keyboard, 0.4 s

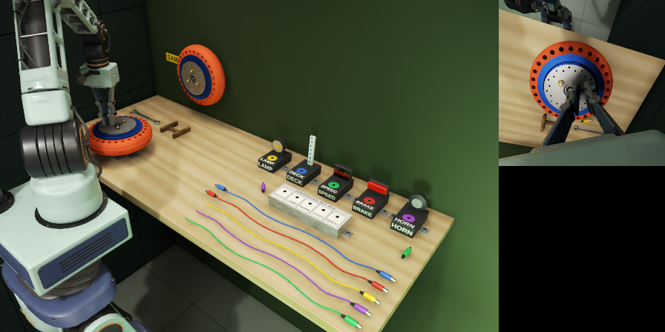R -454 627 1231, -1 100 0, -98 -1 17, 12. Base. Camera 1621, 0 55 84, 100 -1 0

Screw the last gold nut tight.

> r1 k1 e48 x12
